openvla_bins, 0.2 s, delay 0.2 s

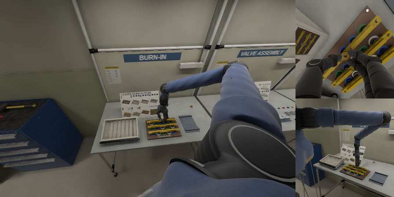R 141 206 1012, 1 77 63, 70 45 -56, 16, tips 0 -20 177, 15 18 178, -15 19 178. Base. Camera 889, 0 -77 -64

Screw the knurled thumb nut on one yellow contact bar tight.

128 128 128 128 186 174 25 128 128 128 128 128 128 128 128 128 128 128 128
